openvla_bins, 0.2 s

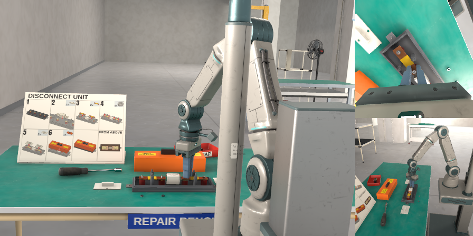R 36 192 1363, -4 98 18, -44 15 -89, 13. Base. Camera 1339, 4 -98 -18

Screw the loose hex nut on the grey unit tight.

128 127 131 131 47 113 30 128 128 128
